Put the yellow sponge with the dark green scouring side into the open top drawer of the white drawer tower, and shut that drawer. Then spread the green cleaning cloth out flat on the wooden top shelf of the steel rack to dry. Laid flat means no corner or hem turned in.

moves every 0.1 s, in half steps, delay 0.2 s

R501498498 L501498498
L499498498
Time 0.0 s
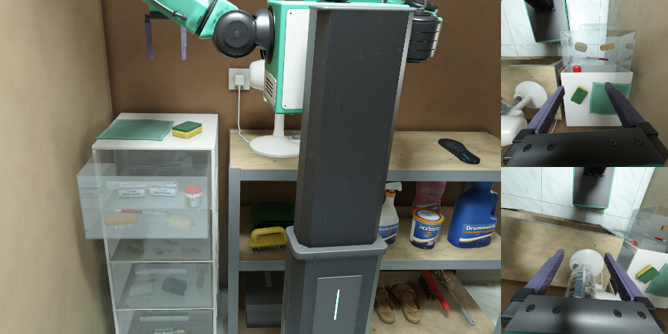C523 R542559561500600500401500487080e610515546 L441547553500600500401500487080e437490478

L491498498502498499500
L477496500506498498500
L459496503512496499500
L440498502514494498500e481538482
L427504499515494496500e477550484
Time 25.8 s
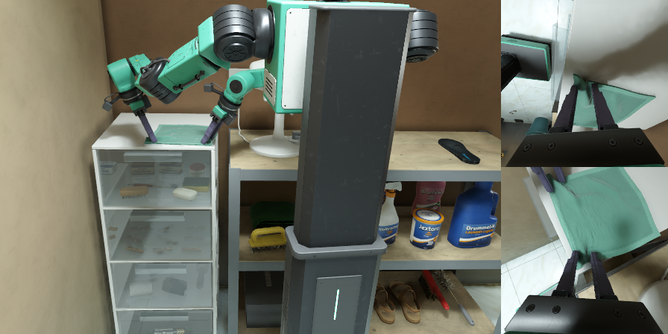C523 R465616573453585526548500588023e559546537 L423616575533593514460500592023e446553506

R498502501499500498493 L506504498500500500493
R498502501500500500493 L508504498500500500493
R500502500
L506504498
R502502499
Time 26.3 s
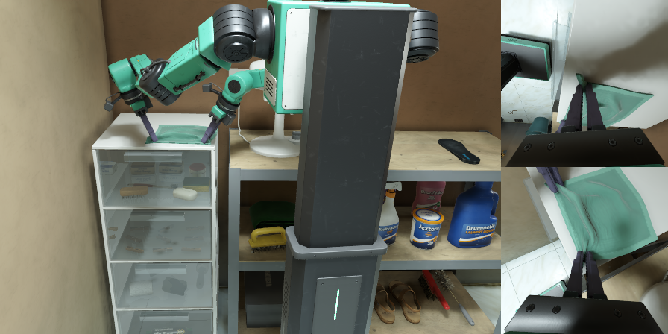C523 R464616573453585525548500588005e558546536 L423616575533593515460499592006e446554505

R502502499500500500490 L505504496498500501490
hold
L503504497
R508498498 L508500498500502500500
R533474491499502496500 L535476492500504500500
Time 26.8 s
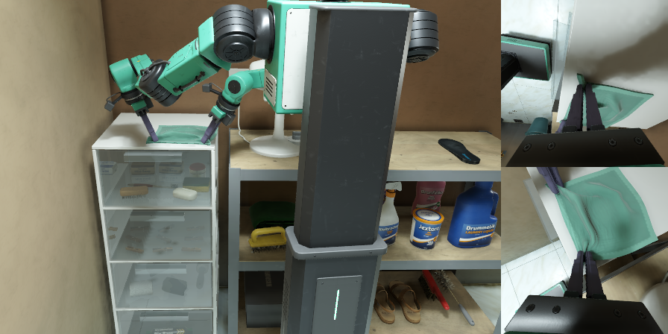C523 R463616573453585526548500588004e558546536 L424616575532593514460500592004e446554505

R562446483500504494500 L566448484501506502500
R582428475500504492500 L585426479501506502500
R589424469500504492500 L591420477501506502500
R587424470500504492500 L587420478499508502500e482492472
R582424473502504491500 L583424479498508501500e466468474
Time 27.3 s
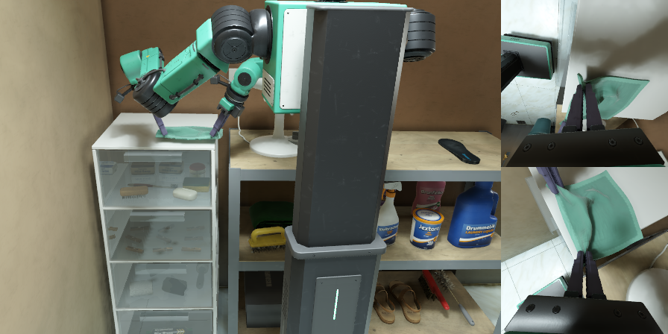C523 R478603569458586527550497587004e575539546 L439603572531594514464498593004e445560494

R580426476501504489500 L582426480498508501500e464456481
R579430476499504490500 L582430480500508500500e473460491
R553452483 L558452484e485476498
R525478491 L526478491
hold
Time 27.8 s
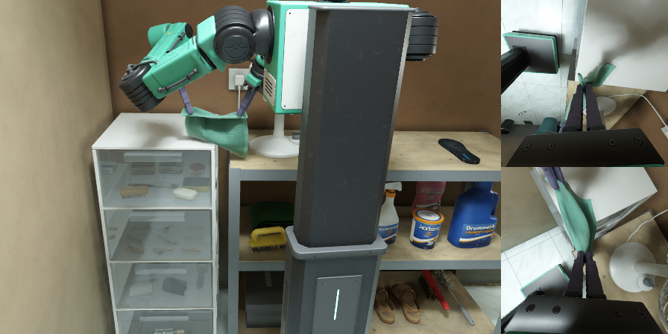C523 R497586563464589529552493585004e591530550 L458586568529595512470497595004e437552489

hold
hold
hold
L505496496
L505496496
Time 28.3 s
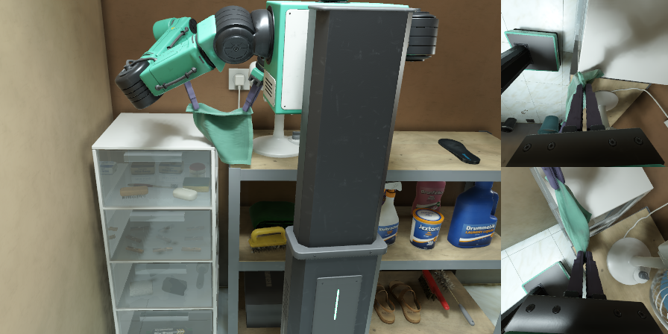C523 R497585563464589529552493585004e591529550 L459586568530595512470498595004e437551489

hold
hold
hold
L503498497
hold
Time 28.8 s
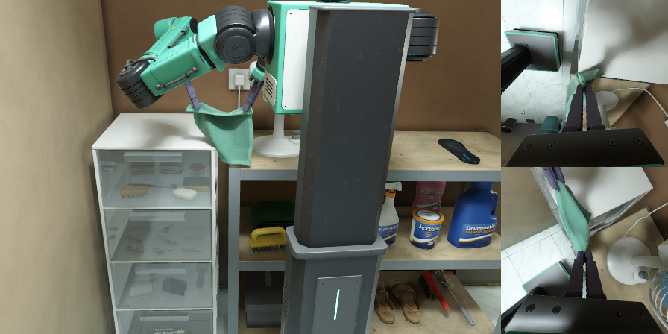C523 R497585563464589529552493585004e591529550 L459586567530595512470498595004e437551489

hold
hold
hold
hold
hold
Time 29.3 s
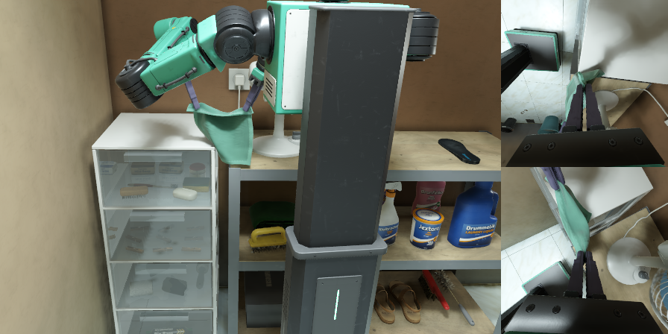C523 R497585563464589529552493585004e591529550 L459586567530595512470498595004e437551489

hold
hold
hold
hold
hold
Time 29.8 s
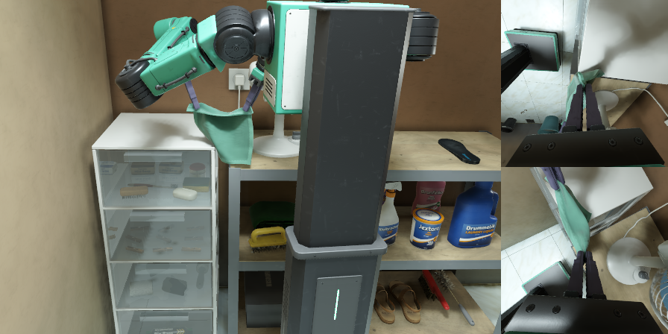C523 R497585563464589529552493585004e591529550 L459586567530595512470498595004e437551489

hold
hold
R544490494499500498500 L543488490499498502500e497492503
R586482489497498497500 L586480482497494505500e497490505
R610476484495496497500 L608476477498492507500
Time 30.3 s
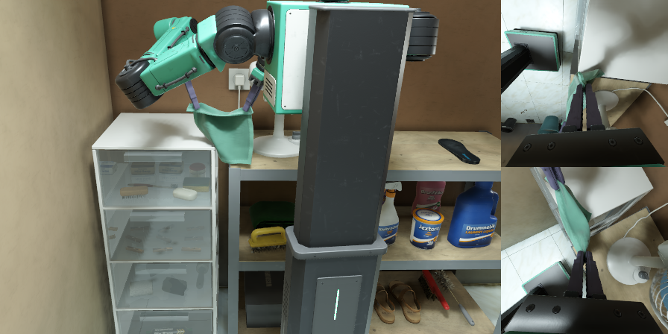C523 R500585563465589529552493585004e594529550 L462585567530595511469498595004e437551489

R612476486495496495500 L612476478497492505500e509504526
R607478489494496493500 L606478479497492505500e511498539
R602482493494496493500 L601480483497492505500e513492548
R601484499496494495500 L603484488501490504500e523500554
R605486506496492495500 L604486494504486501500e530500558
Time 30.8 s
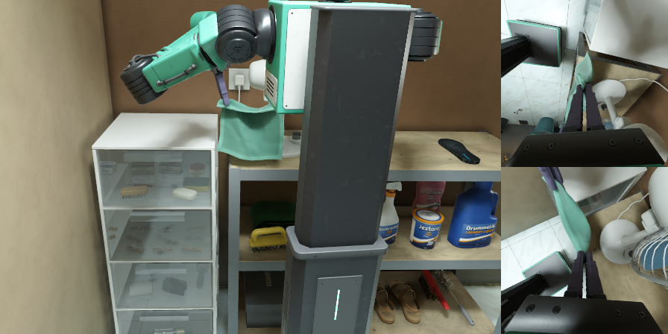C523 R525580560466591524549495587004e620526542 L487580562523597511462498593004e439550497

R607488512499490496500 L608488499508484500500e541508559
R607492518499488498500 L609490505511482501500e552514562
R606494525499488498500 L608494508513482501500e555502564
R604496530501486498500 L605494511515482500500e559498563
R602496532501486496500 L603496513514480498500e565492563
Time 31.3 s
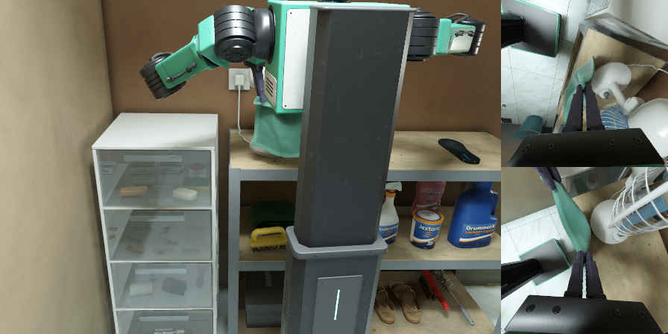C523 R556577564467592520541495591004e641524523 L518577562518596521449491586004e451551513

R600496531501486496500 L603496513514480498500e573486561
R600496531501488498500 L601496514514482498500e583488554
R600498531501486498500 L601496514513482501500e587480551
R599498535501486498500 L600496518515480500500e589470546
R597500542503486497500 L597498527516480498500e590474533
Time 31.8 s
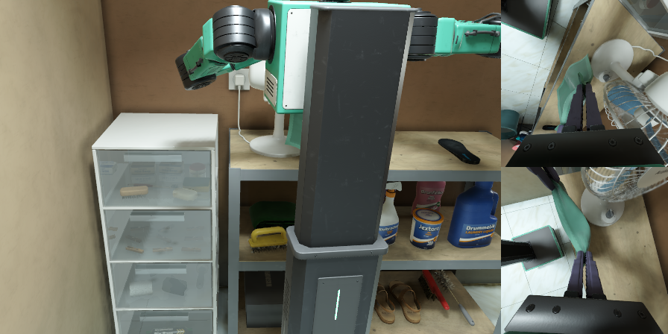C523 R580576572466593517531494595004e649523507 L543577565513593533437482575004e471548528

R587504553508490500500 L587502545521482492500e578488518
R576508566515494502500 L575508562526486489500e565494509
R561512579522500506500 L560512583535492482500e539508500
R549514586527506509500 L548514599540496479500e523520494
R538516591530508510500 L535516604542498478500
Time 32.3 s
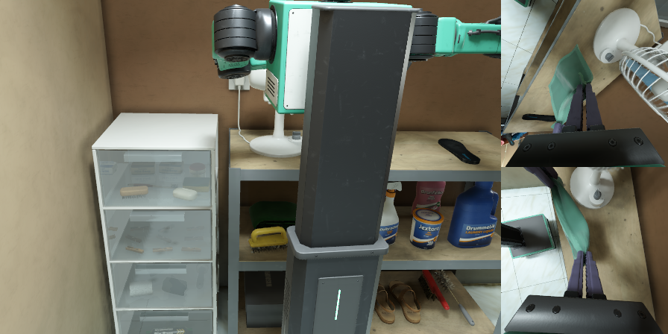C523 R605578587464591520523487597004e649523506 L568578577510585551425473561004e490544533

R534516592530508510500 L527516607540498479500
R532516595530508510500 L525516607540498479500
R532516595528508511500 L526516609540498479500
R531516591528508511500 L525516605540498479500e549514489
R529518583525508510500 L522518594536498482500
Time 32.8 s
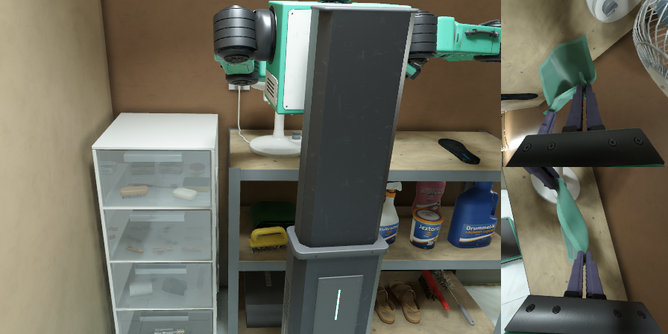C523 R617583614456578545532466589004e645528514 L579583608523556580417468547004e497549531

R519534532510506506500 L515536539512506491500
R507556473493504504500 L506560478485514498500
R502564439482502503500 L499570444472518504500
R502566431478502502500 L499570436468518505500
R503568435476502502500 L503572437466518505500e486500502
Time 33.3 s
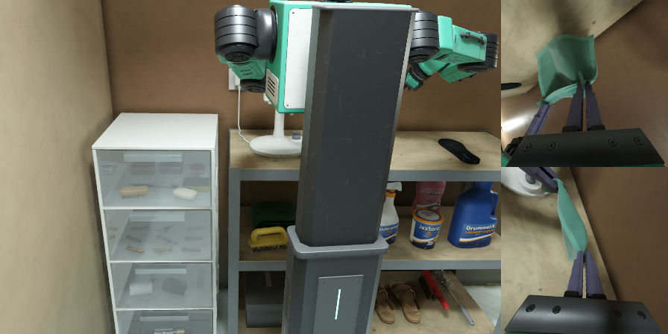C523 R622593620454573551537464586004e643534517 L584593615532549581418471549004e501553528

R506572438476500502500 L506574440466520505500
R506570438476500502500 L506572440466520505500
R505570436476502502500 L506570438466520505500
R505566434476502502500 L505566434469520507500
R505564434478500502500 L505564434469518507500
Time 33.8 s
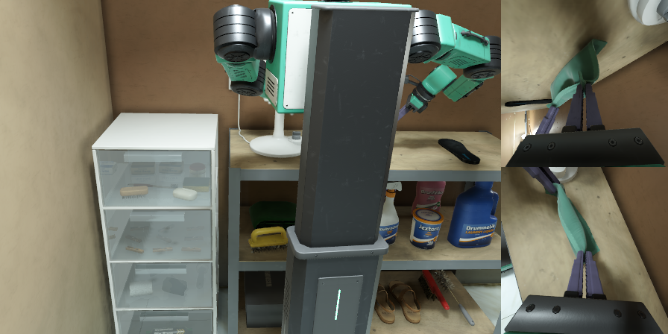C523 R624612603452581535539484591004e644536515 L585612599541571557429485569004e498554528

R504560439482500501500 L504560439472516505500
R504552447485500500500 L504552447480512503500
R504542453492500500500 L502542454490506501500
R503532460 L501532458496502499500e500512494
R501516473 L501518473e501506496
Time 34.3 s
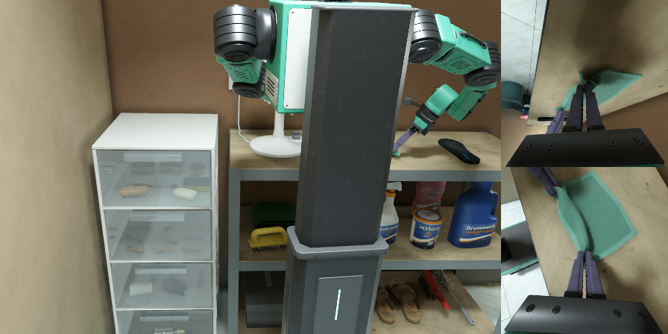C523 R625628588451585521539500592004e643540513 L587628584544583534440499580004e500556527

R499504488 L499504490
L497502497498500501500
hold
hold
R501500498498500499511 L493502498500500500511
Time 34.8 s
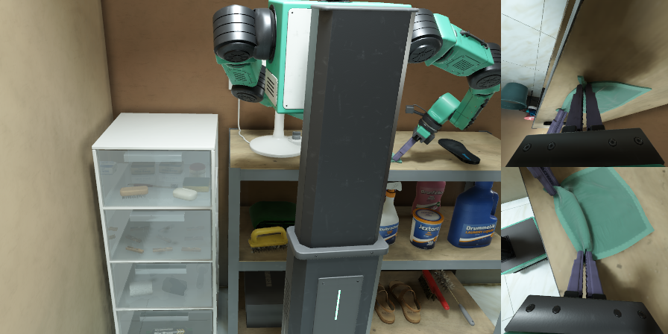C523 R626632584451585521539500592004e644540512 L587631580544583533441500580004e500556526

R505500495500500500527 L490502494500500500526
R509502493 L490502492
R509500493500500500517 L489502491501498502533
R509500493 L490502492
R509502493 L490502492500500500500
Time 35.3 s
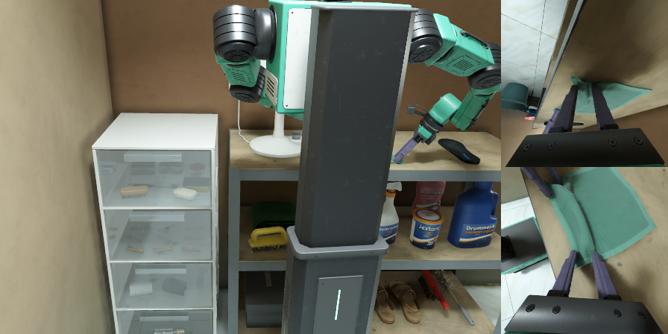C523 R627632583451584521539500592046e644540511 L586631579544583533440500580046e497557526

hold
R503496495 L495498495
R502472491 L496474493
R503444487499500498516 L497444488498500501517
R504414478 L496414478500500500500
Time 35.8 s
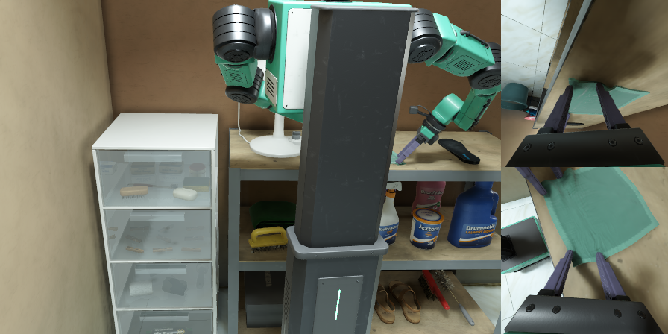C523 R629630582451585521539500592046e645538510 L585630577544583533440500580046e494557526

R508398469500500500534 L493400467500500500525e465464522
R511390464 L491392461e467460522
R513398465 L492400463e474462518
R508436477 L494436479
R502476491 L496476493
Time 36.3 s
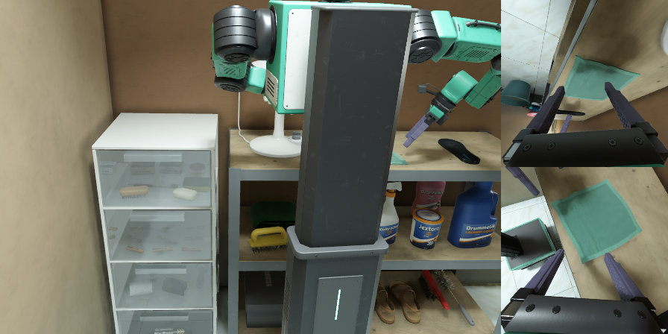C523 R632605575452585521540499592080e651522497 L583605569544583533440500580080e485548531

hold
L500500500
hold
hold
R496496495 L496498495
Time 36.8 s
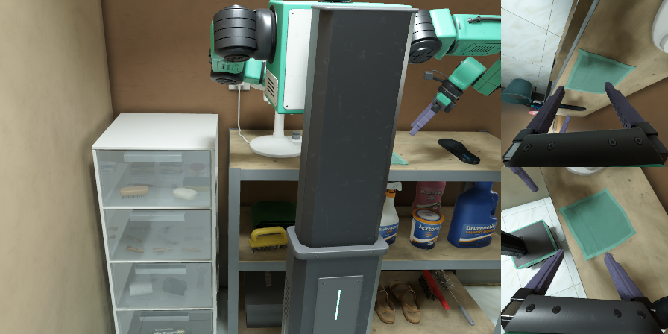C523 R632602574451585521540500592080e651521496 L583602569544584532440500580080e484547532

R493496496 L495500495
L495500497
hold
hold
hold
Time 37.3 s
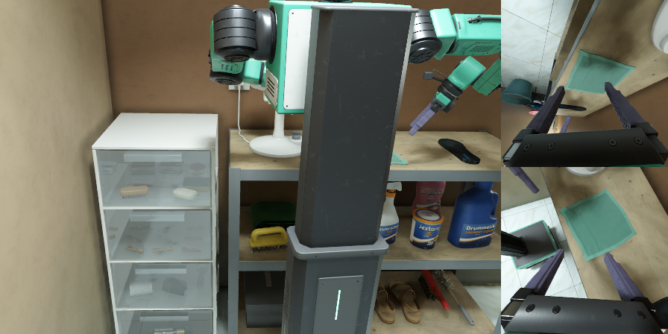C523 R631602574451585521540500592080e651520496 L583602569544584532440500580080e484547532

hold
hold
hold
hold
hold
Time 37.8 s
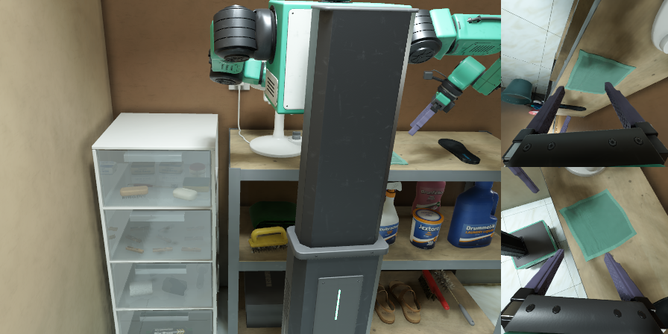C523 R631602574451585521539500592080e651520496 L583602569544584532440500580080e484547532

hold
hold
hold
hold
hold
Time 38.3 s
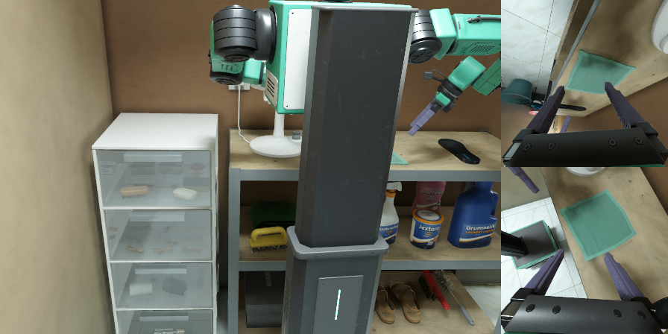C523 R631602574451585521539500592080e651520496 L583602569544584532440500580080e484547532

done
